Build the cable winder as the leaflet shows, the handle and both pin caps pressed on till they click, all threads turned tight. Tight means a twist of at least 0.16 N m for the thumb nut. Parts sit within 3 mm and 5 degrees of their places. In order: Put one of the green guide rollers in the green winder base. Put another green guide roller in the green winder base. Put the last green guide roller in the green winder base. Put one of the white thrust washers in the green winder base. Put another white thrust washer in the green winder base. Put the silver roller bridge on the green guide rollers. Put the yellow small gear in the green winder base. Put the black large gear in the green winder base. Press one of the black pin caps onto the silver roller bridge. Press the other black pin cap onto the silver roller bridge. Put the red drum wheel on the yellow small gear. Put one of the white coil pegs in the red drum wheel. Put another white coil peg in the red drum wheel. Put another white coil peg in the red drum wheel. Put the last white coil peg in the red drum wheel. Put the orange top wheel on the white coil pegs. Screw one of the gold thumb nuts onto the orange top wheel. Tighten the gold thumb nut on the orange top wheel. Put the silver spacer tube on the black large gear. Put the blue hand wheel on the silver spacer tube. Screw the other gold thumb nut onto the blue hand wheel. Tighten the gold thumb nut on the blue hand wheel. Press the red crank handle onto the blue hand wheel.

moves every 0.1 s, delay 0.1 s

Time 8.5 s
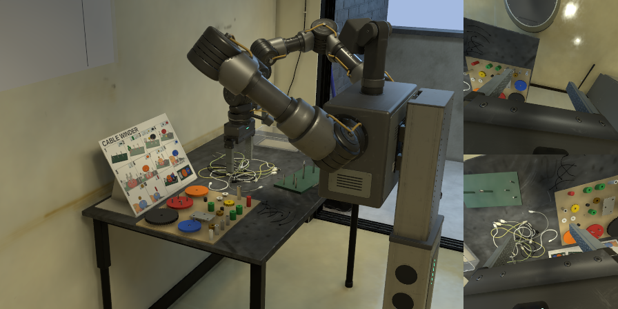C520 R524665774500600500454500411110e583579784 L506654647500600500454500411110e490561590

hold
R499501500500498500500
R497502499501494500500
R495504498502490501500
R492506497502485501500
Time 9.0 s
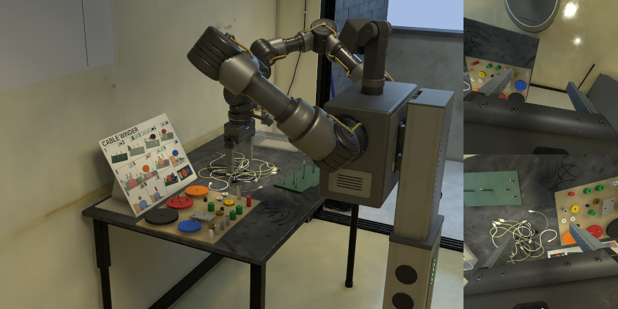C520 R523665774500600500457500410110e582580783 L506653647500600500454500411110e490561591

R490508497503481501500e491506498
R488510496503476501500e488509498
R485512494504473501500e487509497
R483514492505468501500e485509495
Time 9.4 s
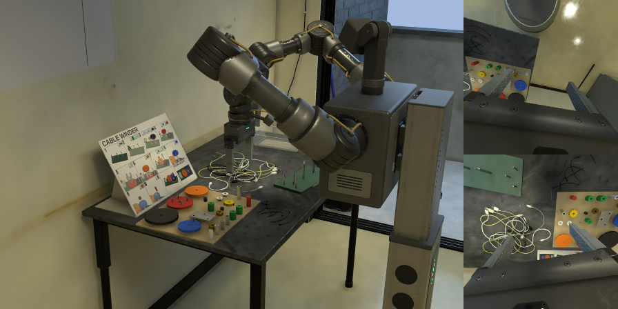C520 R520668773498600504480503402110e579581782 L506653647500600500454500411110e490561591

R481515491506465501500e484510494
R480516490506462501500e483511494
R478516488507460501500e482512493
R478518486507457501500e481514493
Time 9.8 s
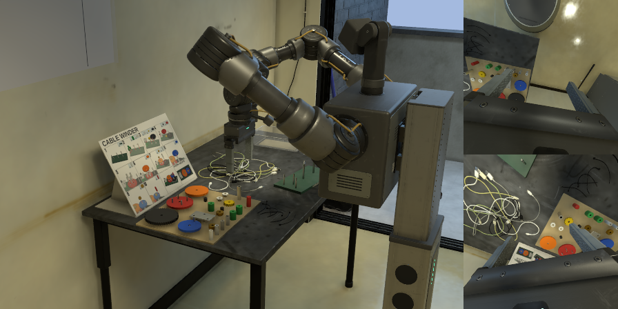C520 R513674770494599509526510404110e572585780 L506653647500600500454500411110e490561591

R477520484508455500500e481515492
R477520482509454500500e480516491
R477520479509454500500e480518490
R477520477510453499500e481518490
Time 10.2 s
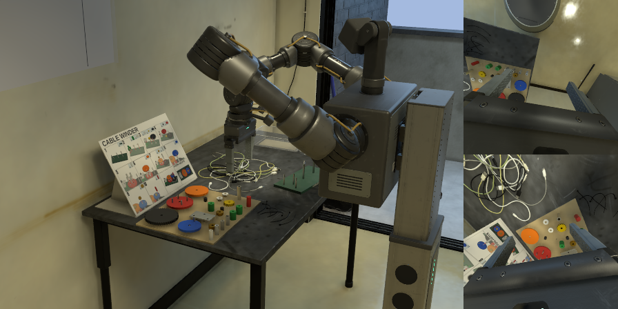C520 R503682763486598514579520443110e563593776 L506653647500600500454500411110e490561591

R478520477511453499500e481519489
R478520475511453499500e482519489
R479520474511455499500e483519489
R481519474511457499500e484519489
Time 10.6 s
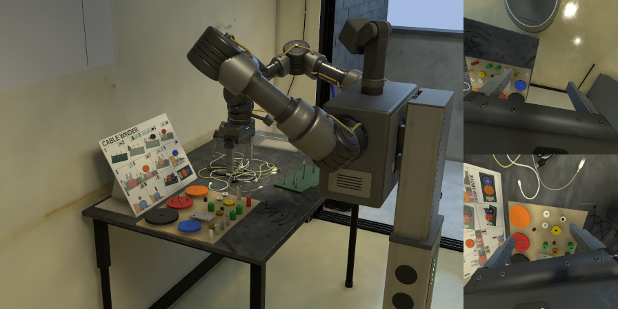C520 R495689755479596516597522496110e557598772 L506654647500600500454500411110e490561591

R482518473511458500500e485520489
R484517474511460500500e487520490
R485515475511464500500e488516489
R487513476511467500500e488514488
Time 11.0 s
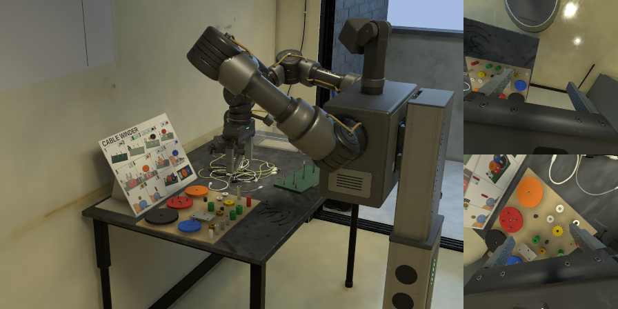C520 R487697743470594516580516557110e550607767 L506654647500600500454500411110e490561591

R489512477510470500500e490515490
R491510478509473500500e492514492
R492509482508477500500e493514493
R494507485507481500500e495510494
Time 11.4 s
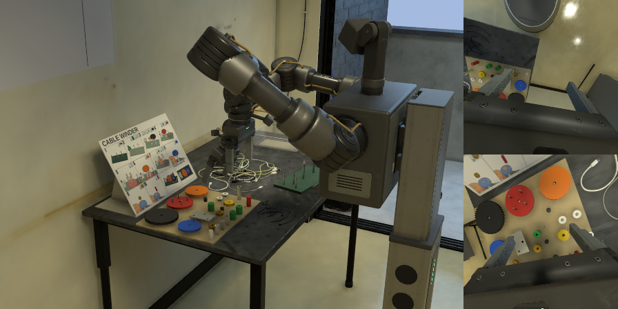C520 R484701735464592515555508583110e547611764 L506653647500600500454500411110e490561591

R495506488505485500500e496507495
R497504490504489501500e498504497
R498503494502493501500e497505498
R500502497501497500500
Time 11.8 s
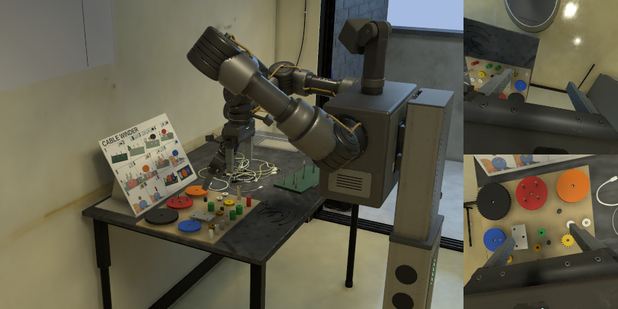C520 R481704730461591514536501593110e545614761 L506653647500600500454500411110e490561591

hold
R500499500
hold
hold
R499504500500500500460
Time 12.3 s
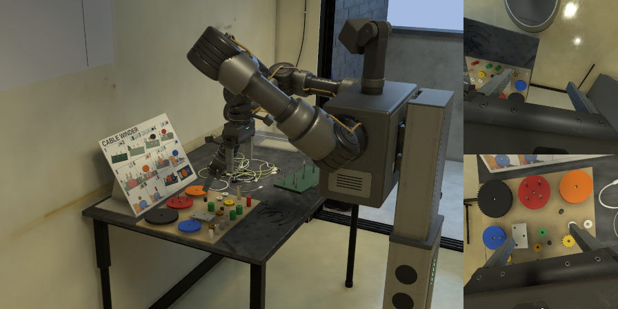C520 R481704729460591514533500594110e545615761 L506653647500600500454500411110e490561591

R498508500500500501460
R498516500500500501460
R498521500
R499524500500500500460
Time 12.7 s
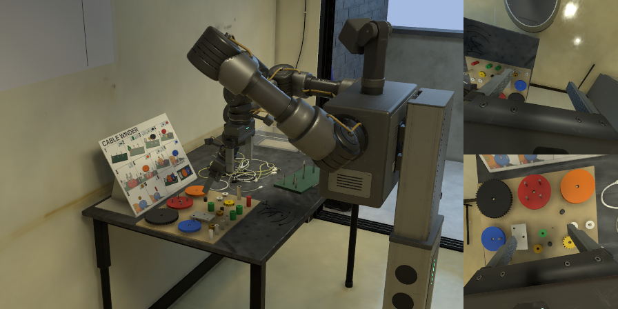C520 R481708729460590514533500594087e545619761 L506653647500600500454500411110e490561591

R499523500500500500460
R500519500500500500466
R500513500
R500506500
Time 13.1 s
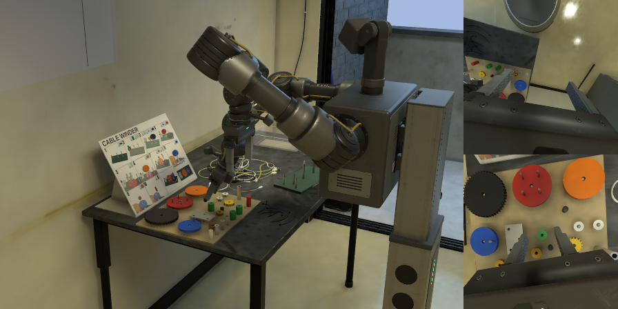C520 R480716729460591514533500594046e544624760 L506653647500600500454500411110e490561591

R500502500
hold
hold
hold
R501503500
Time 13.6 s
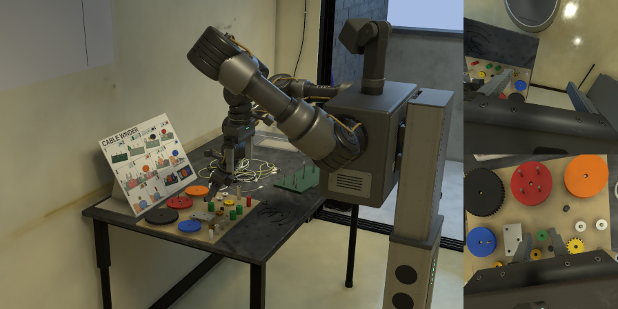C520 R480718729460590514533500594036e544625760 L506653647500600500454500411110e490561591

R501507500
R500512500
R500515500
R500514500
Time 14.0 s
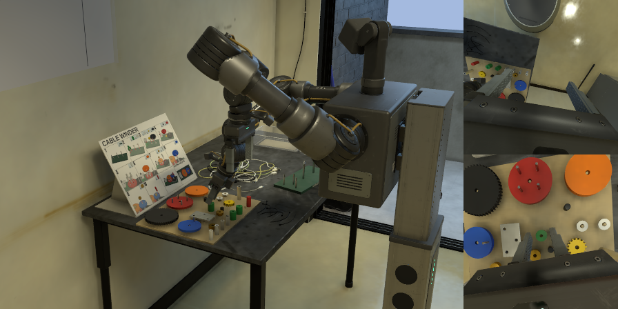C520 R480722729460591514533500594036e544628759 L506653647500600500454500411110e490561591

R500511500
R500507499
hold
R500501500
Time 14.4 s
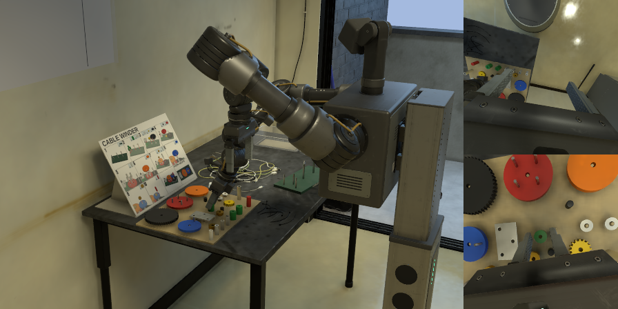C520 R480725729460591514533500594036e544630759 L506653647500600500454500411110e490561591

hold
R500500501500500500464
hold
hold
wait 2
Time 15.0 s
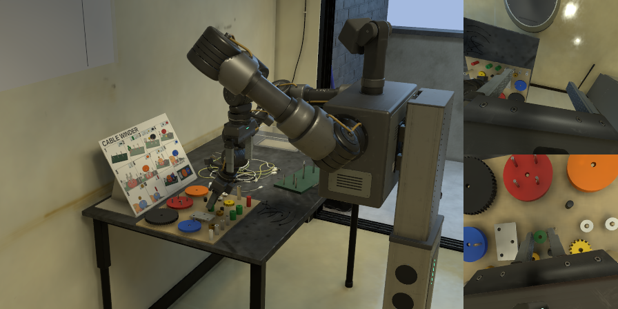C520 R480725729460591514533500594023e544630759 L506653647500600500454500411110e490561591

hold
R500497500
R500491500
R504483502
R511475507499502500500
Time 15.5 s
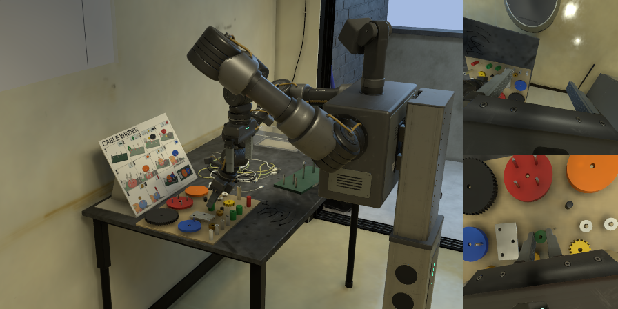C520 R480723729460590514533500594022e545628760 L506654647500600500454500411110e490561591

R523474516500504500500
R534476525500505500500e520478530
R543480531500505500500e527478534
R547482534500506499500e532482535
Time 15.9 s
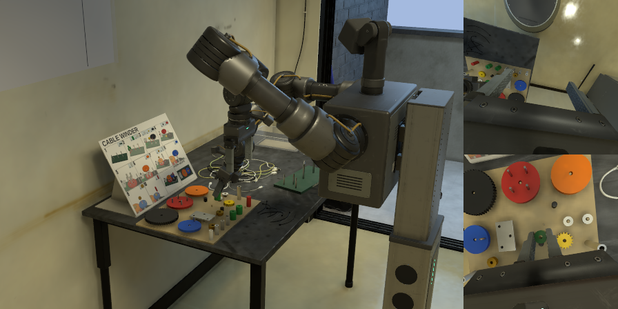C520 R490713736460590516538501593022e552620770 L506654647500600500454500411110e490561590

R548484534500506499500e534485534
R548485534500507499500e536486532
R548486534500507500500e541487532
R548489534500507500500e542491530
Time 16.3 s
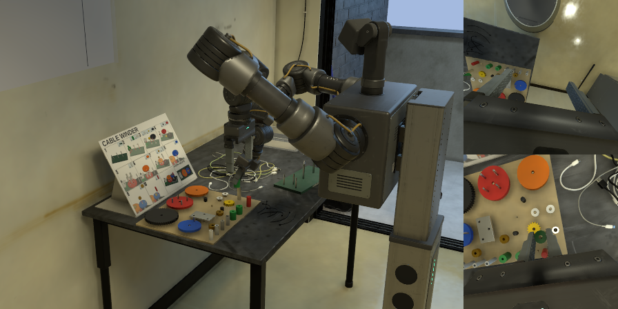C520 R506708748461590518544500590022e562616780 L506653647500600500454500411110e491561590

R549492535500507499500e544492528
R549494535500507499500e549494527
R549496535500507499500e551497525
R549498535500507500500e554500523
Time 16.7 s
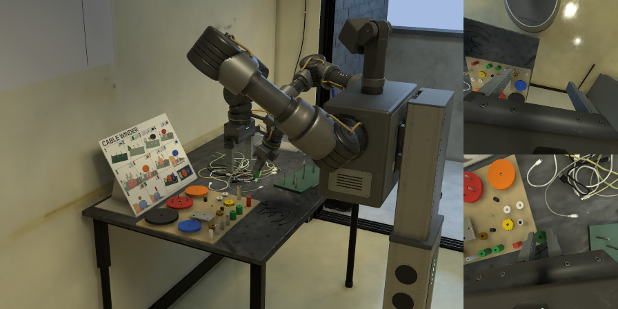C520 R527704763464590522553501585022e585612795 L506654647500600500454500411110e490561591

R549500535500507500500
R549502534500507500500
R549504534500506499500
R547505533500506500500
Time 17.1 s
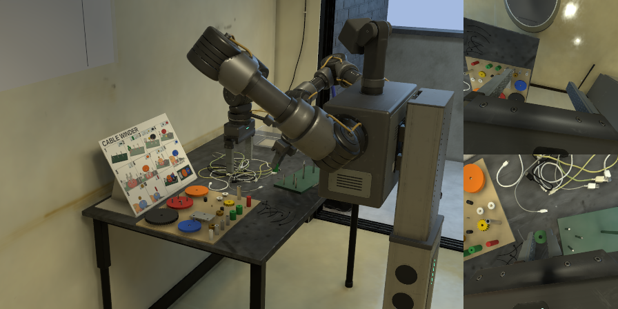C520 R546704777466590525561501579022e609614802 L506653647500600500454500411110e490561590

R541507529500505500500
R531509522500505500500
R518511513
R507510506
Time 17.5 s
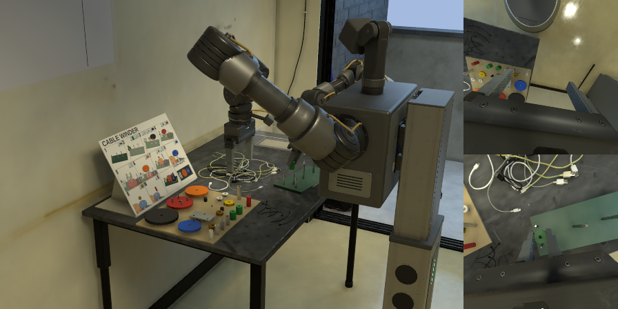C520 R560707788467591527566501575022e627619803 L507653647500600500454500411110e490561590

R501508501
hold
hold
hold
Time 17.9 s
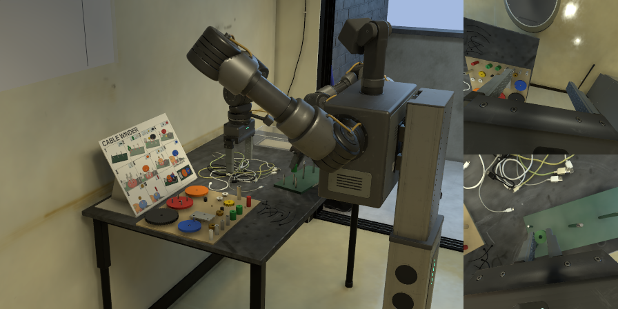C520 R561709788468591528566501575022e628620803 L506654647500600500454500411110e490561591

hold
R500500500
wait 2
R500502500
R500504501
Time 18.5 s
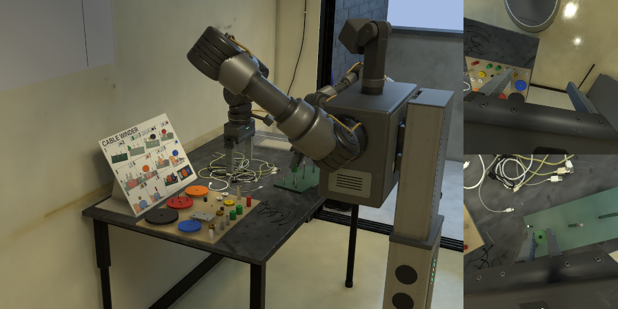C520 R561709788468591528566501575022e628620803 L506653647500600500454500411110e490561591

R499507501
R499508500
R500509500e497501500
R500512500
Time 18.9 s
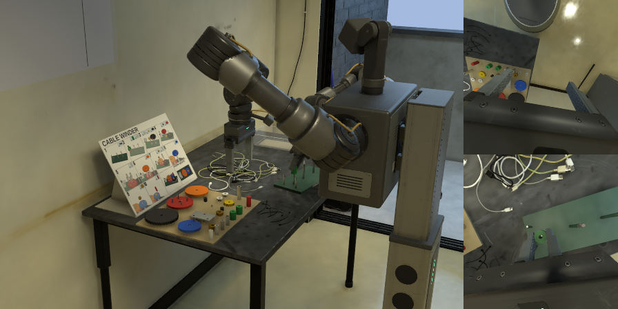C520 R561712789468591528566501575022e628621803 L506653647500600500454500411110e490561591

R500518500
R500523500
R500523500
R500518500
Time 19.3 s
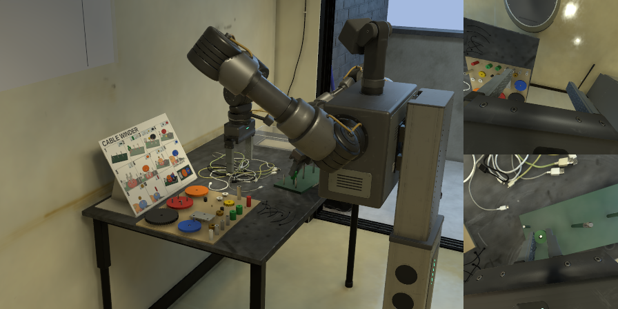C520 R561720789468591528566501575022e626625803 L506653647500600500454500411110e490561590

R501510500
hold
R500500500
hold
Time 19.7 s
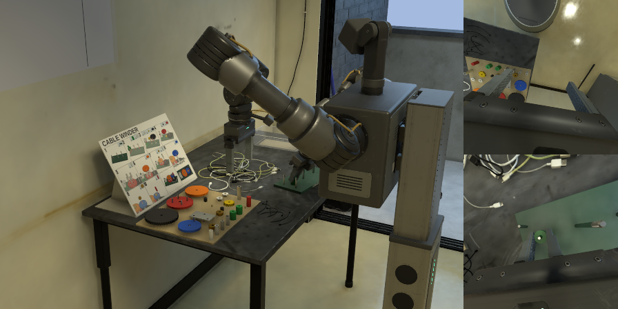C520 R561723789468591528566501575022e626626803 L506653647500600500454500411110e490561590

hold
hold
R500500500500500500510
R500500500500500500508
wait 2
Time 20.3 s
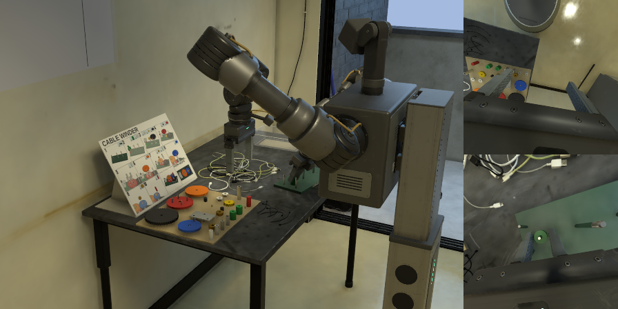C520 R561723789468591527566501575032e626626803 L506653647500600500454500411110e490561590

R500499499
R500493499
R500486499
R498476499500499500500
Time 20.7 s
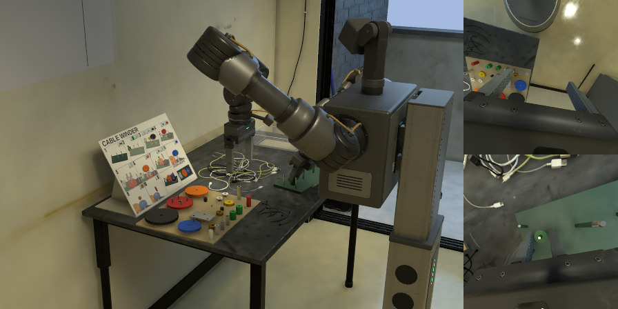C520 R561722789468591527566501575030e626625803 L506653647500600500454500411110e490561591

R496470495500496500506
R490474489500490500500
R484483482501484500500
R476491473500481500500e479493500
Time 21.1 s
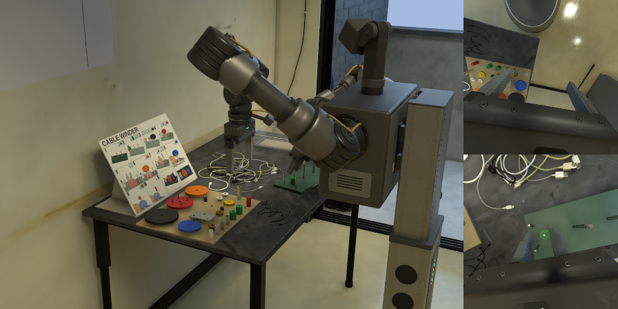C520 R558712786465590525560501580036e626621804 L507653647500600500454500411110e490561591

R470494467500480500500
R467496463500480500500
R467498462500480500500
R469499463500480500500
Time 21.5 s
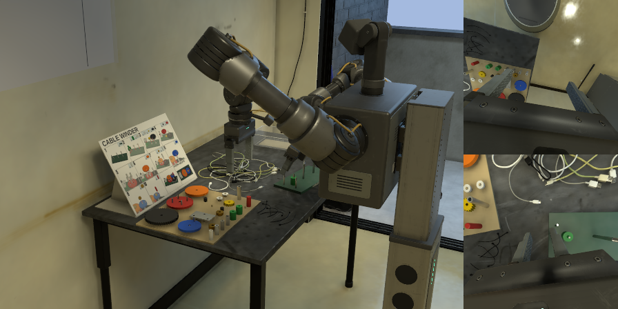C520 R549710775460590516539501592036e616620803 L506653647500600500454500411110e491562590

R471500466500480500500
R472500468500480500500
R473501468500480500500e469499493
R473501467500479500500
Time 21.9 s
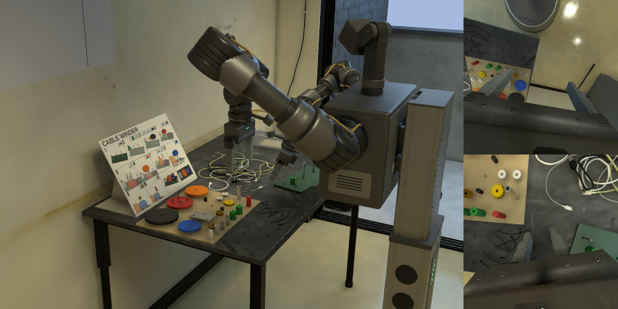C520 R536710760458591504510500599036e600621800 L506653647500600500454500411110e491561590

R472501467500479500500
R473502468500480500500
R473502468499480500500
R474503468499480500500
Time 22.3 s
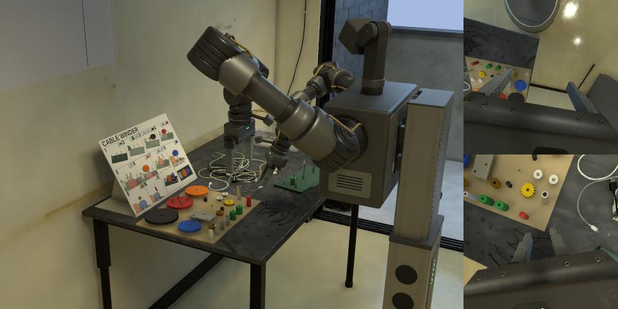C520 R527710748458591494486500599036e590621797 L506654647500600500454500411110e491561591

R473503467500480500500
R473503467500480501500e468501484
R474504467500480501500
R473506467500480500500
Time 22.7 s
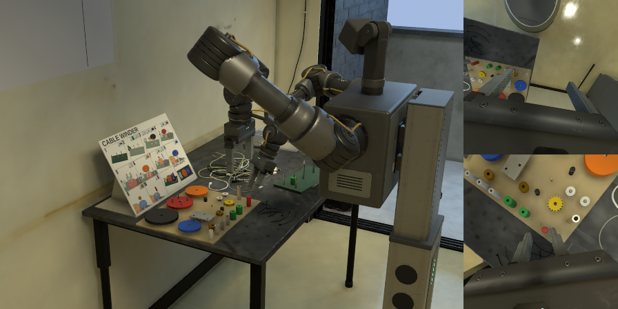C520 R516712736461591483460500592036e578623792 L506653647500600500454500411110e491561591

R474508468500481500500
R481509476500485500500
R489509486500490500500
R496508495500495500500
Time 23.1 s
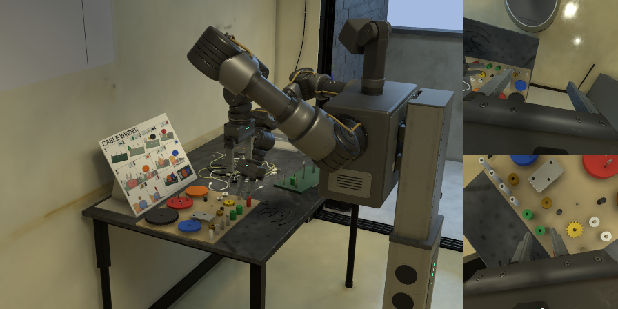C520 R507715724467591474438500579036e567625784 L506654647500600500454500411110e490561591

R499508499
hold
R500502500
hold
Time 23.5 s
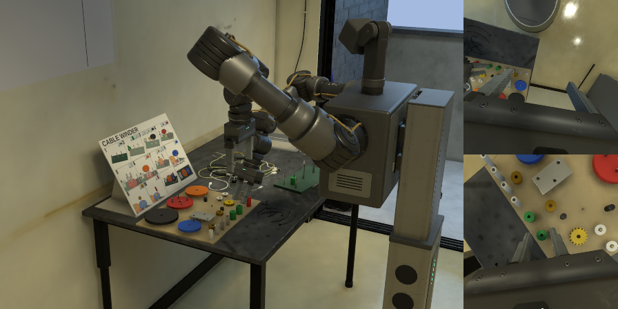C520 R506718722468591472435500576036e565627783 L507653647500600500454500411110e490561591

hold
hold
R500506500
R500513500499500501500
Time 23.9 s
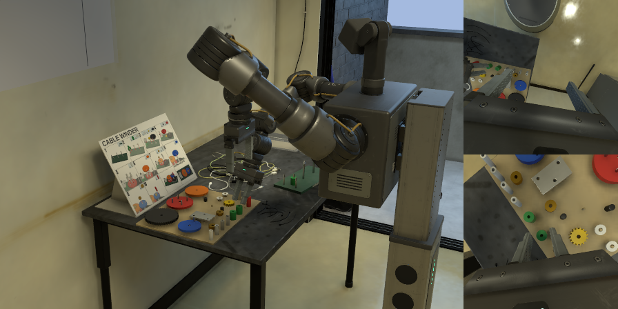C520 R506718722468591472435500576036e565627783 L506653647500600500454500411110e490561591

R500517499
R501516500
R500511500
hold
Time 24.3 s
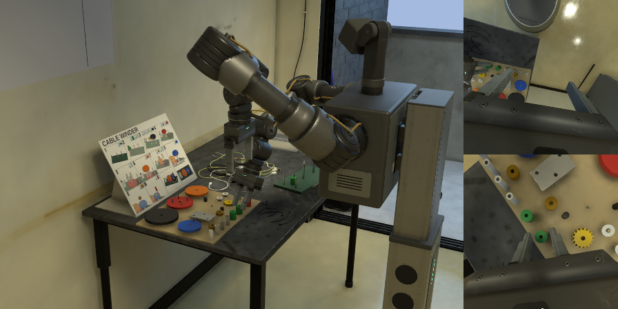C520 R506724722467590472435500576036e566632782 L506653647500600500454500411110e490561591

R500502500
hold
R500500500500500500464
hold
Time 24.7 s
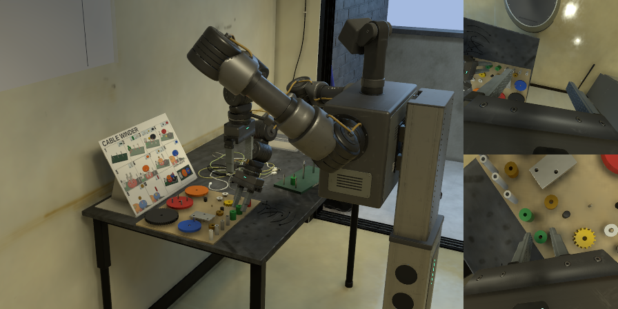C520 R506725722467590472435500576036e566632782 L506653647500600500454500411110e490561591

hold
hold
hold
hold
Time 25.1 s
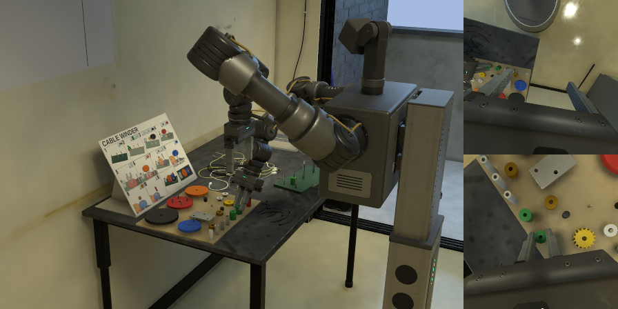C520 R506725722467590472435500576021e566632782 L506653647500600500454500411110e490561591

R500497500
R500490500
R503480502500499500500
R507470506500498500500
R517468515500496500500
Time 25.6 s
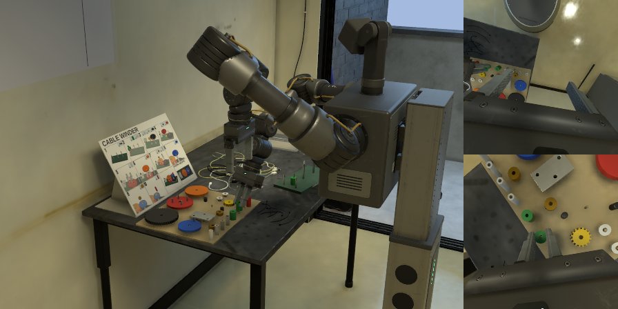C520 R506720723467590471434500576021e566630783 L506654647500600500454500411110e490561591

R529473527500493499500e534475524
R540482537500492499500e544480528
R544488542500492500500e553484528
R546492542500492500500
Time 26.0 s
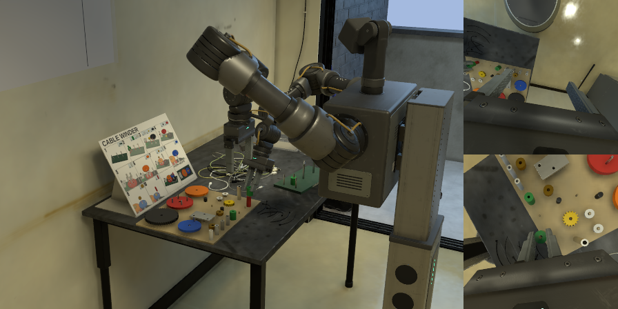C520 R520710736470590469428500569021e583620794 L506654647500600500454500411110e490561591

R545493542500491500500
R545494542500491499500
R545495543500491499500
R546496543500491499500
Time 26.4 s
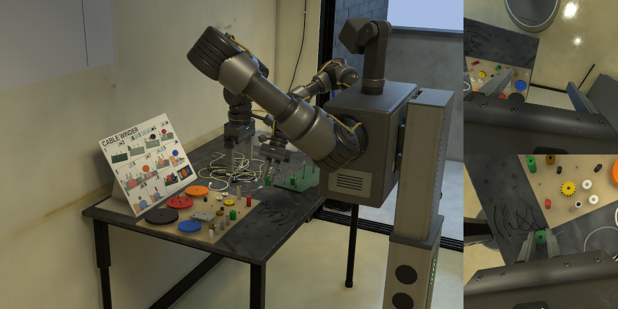C520 R535707751474590466421500561021e600618800 L506653647500600500454500411110e490561591

R546498543500491500500
R545499543500492500500e550496503
R544500541500492499500
R538502536500493499500
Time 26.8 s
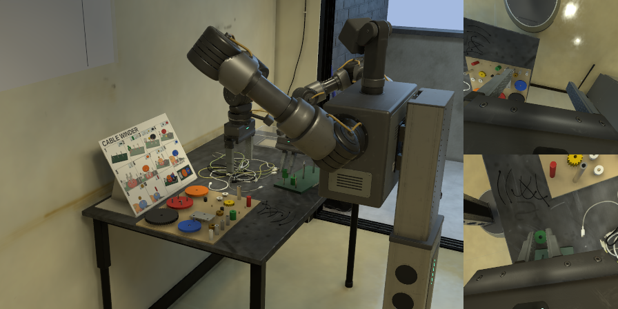C520 R552707767477590463414500552021e621617803 L507653647500600500454500411110e490561591

R529506528500494500500
R518509517500496500500
R509510508
R502508502
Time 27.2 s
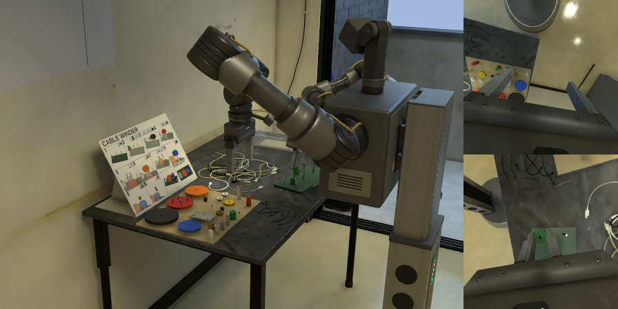C520 R563709777481590461411500545021e632618803 L507653647500600500454500411110e490561591

hold
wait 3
R500500500
hold
hold
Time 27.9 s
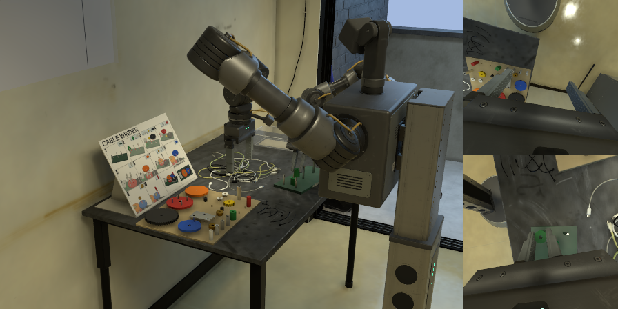C520 R563711778481590461411500545021e632618803 L506653647500600500454500411110e490561591

R499501499
R499504499
R499506499
R500510500
R500517500
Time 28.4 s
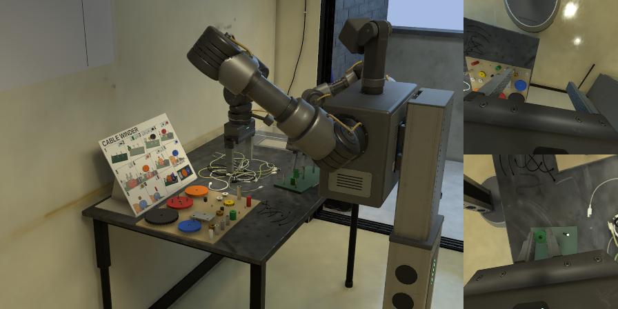C520 R562712777481590461411500545021e630619803 L506653647500600500454500411110e490561591

R500524500
R500526500
R500522500e494512500
R500513500e498510500
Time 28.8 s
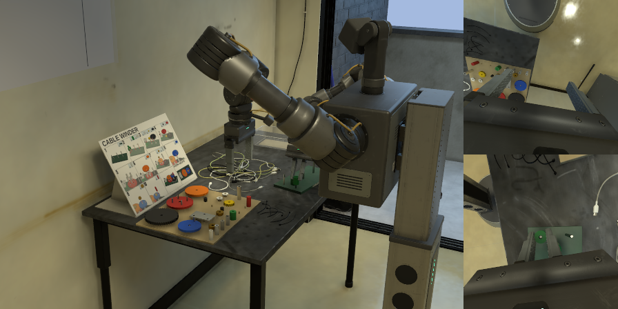C520 R562721777481590461411500545021e627623803 L506653647500600500454500411110e490561591

R500505499
hold
hold
hold
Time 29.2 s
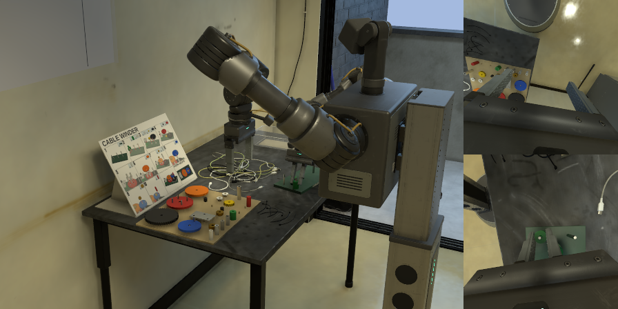C520 R562723777481590461411500545021e627624803 L506653647500600500454500411110e490561591

R500500500500500500510
R500500500500500500509
hold
hold
R500497500
